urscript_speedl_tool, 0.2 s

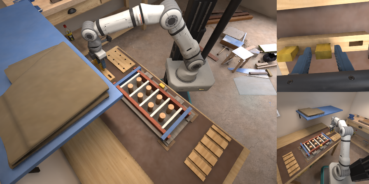R -233 599 538, -1 100 0, 69 0 -73, 44. Base. Camera 683, -1 87 49, 100 1 0

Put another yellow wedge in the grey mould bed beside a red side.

speedl(in_tool([0.001, 0.003, 0.001, 0.00, 0.00, 0.00]), a=5)
rq_move(246)
set_base([0.000, 0.000, 0.00])
